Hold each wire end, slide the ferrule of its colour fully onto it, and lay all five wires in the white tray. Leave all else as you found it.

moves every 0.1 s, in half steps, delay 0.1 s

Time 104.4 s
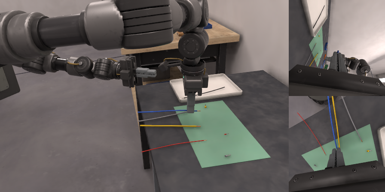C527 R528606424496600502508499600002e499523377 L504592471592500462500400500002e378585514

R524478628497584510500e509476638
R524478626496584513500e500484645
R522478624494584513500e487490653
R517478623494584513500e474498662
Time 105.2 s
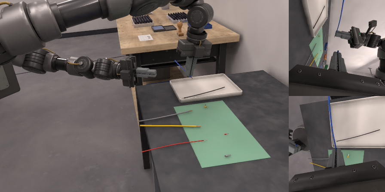C527 R533597476483598507596515523003e496517433 L504592472592500462500400500002e378585513

R404482538490572513500e511478456
R406486524492558513500e512480450
R425490511495538509500e509482459
R445494499497524506500
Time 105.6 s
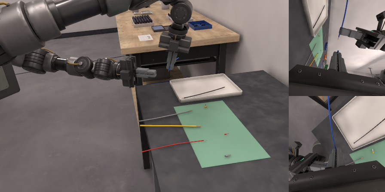C527 R518594485479597509595523477003e497513428 L504592471592500462500400500002e378585514

R467498494
R483498494
R494500497
R496500499
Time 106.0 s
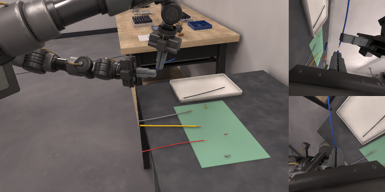C527 R507593485476597510589526463003e498512423 L504592471592500462500400500002e378585514

hold
hold
hold
L500500502500500500508
L500500504
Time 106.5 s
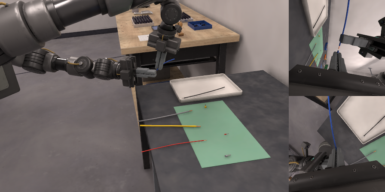C527 R507593485476597510589526463003e498512422 L504592471592500462500400500002e378585514

L503500508
L503500508
L503498508
L503500508
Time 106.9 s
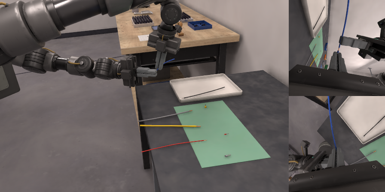C527 R507593485476597510589526463003e498512422 L504592473592500462500400500002e378584514

L503500508
L501500506
hold
hold
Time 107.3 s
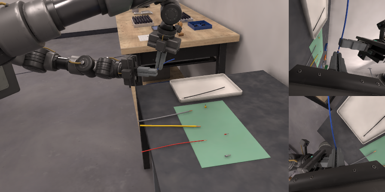C527 R507593485476597510589526463003e498512422 L505592474592500462500400500002e379584514

hold
L500500504
L503500508
L506500513
L506498515
L506498515
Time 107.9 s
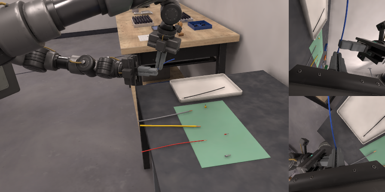C527 R507593485476597510589526463003e498512422 L505592475592500461500400500002e379583514

L503500512
L503500510
hold
hold
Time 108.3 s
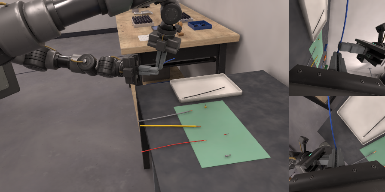C527 R507593485477597511589526463003e498512422 L506592477592500461500400500002e380582514

L500500504500498500490
L500500502500498500512
hold
hold
hold
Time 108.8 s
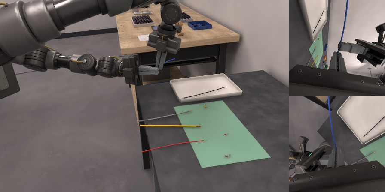C527 R507593485476597511589526463003e498512422 L506592477592500461500400500007e380582514

R502498500 L498498498
R508498499500502500500 L495498489
R514500498498504500500 L489498479
R526506499498512498500 L488500471
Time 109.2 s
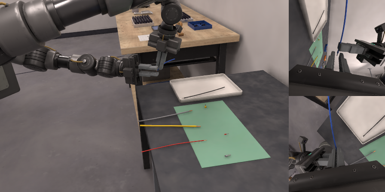C527 R508592485476597510589526463003e498512422 L506592476592500462500400500014e379582514

R540512499495522495500 L489500473
R552524498495540491500 L492500483
R556534499494558487500
R556544499494572485500
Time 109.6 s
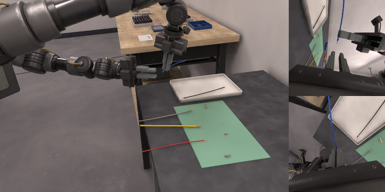C527 R515595484481598511583522448003e498514424 L504592472592500462500400500014e378585513

R555550501496576484500
R551554502500564486500e507536493
R549556502503550490500e504534501
R542550501501530494500
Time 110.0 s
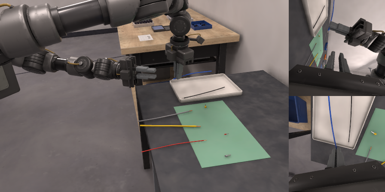C527 R526605484497599513549513414003e500522423 L503592472592500462500400500014e378585514

R534546500501516496500
R522534501
R512522500
R504510501
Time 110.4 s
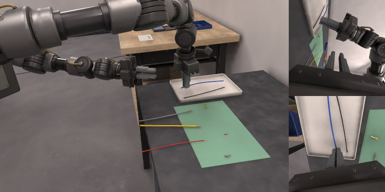C527 R534615484502599515536513408003e500528425 L504592472592500462500400500014e378585513

hold
R500498500
hold
hold
R500510500
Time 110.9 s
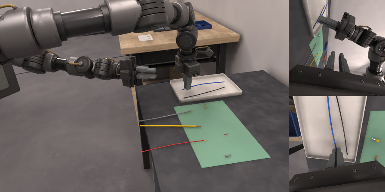C527 R534616485502599515537513408003e500529426 L503592472592500462500400500014e378585513

R500520500
R498524500
R498520500
R500512502
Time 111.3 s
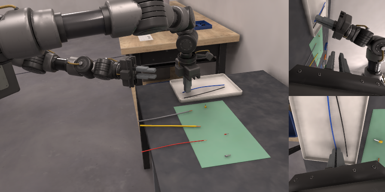C527 R534620485502599515537513408003e500531426 L504592472592500462500400500014e378585513

R500506500500500500510
R500502500500500500507
hold
hold
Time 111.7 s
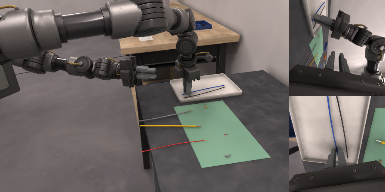C527 R534621485502599515537513408009e499532427 L503592472592500462500400500014e378585513

hold
hold
hold
hold
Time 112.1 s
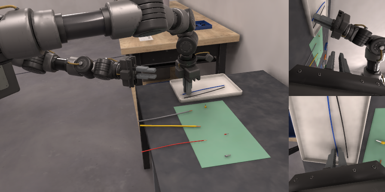C527 R535621485502599515537513408009e499532427 L503592472592500462500400500014e378585513

hold
hold
hold
hold
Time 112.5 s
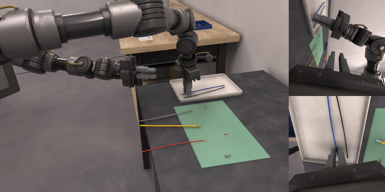C527 R535621485502599515537513408009e499532427 L503592472592500462500400500014e378585513

R498490500500498500500
R500480496500494500500
R500470486498480498500
R502464471497464494505
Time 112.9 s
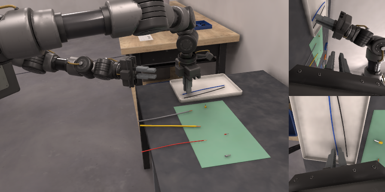C527 R534619484502599515538513409009e500531426 L504592472592500462500400500014e378585513

R503466447497440492500e508460453
R508474422495418489500e510460434
R510488402495402489500e510476422
R511496392493392489500e509492414
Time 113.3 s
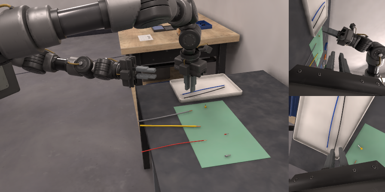C527 R536613472502599513577507437014e501524417 L503592472592500462500400500014e378585513

R510500386493386489500e505496413
R510498388493384489500e501500413
R510498388493386491500e497500416
R510498388493386491500e496508416
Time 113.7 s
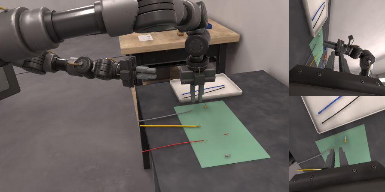C527 R538612449501600509599498512014e502522399 L504592472592500462500400500014e378585514

R510500388493386493500
R510500386493384495500
R510500388493386495500
R510498388493386495500
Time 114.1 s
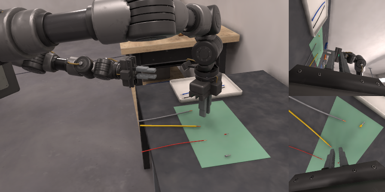C527 R540612426500600505559496580014e501523382 L504592471592500462500400500014e378584513

R510500390494388497500
R511502392494394499500
R510510402496412499500
R509518412496432499500e484528454
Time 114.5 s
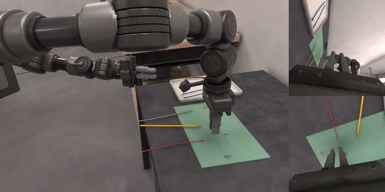C527 R543613403500600501487499599014e497525368 L503592471592500462500400500014e378584513

R507524429498456498500
R505526445498480500500
R504522465
R501516480500498500500
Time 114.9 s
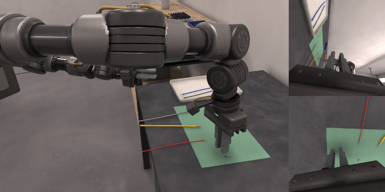C527 R544618389500600500461500592014e494529361 L503592471592500462500400500014e378585514

hold
hold
hold
hold
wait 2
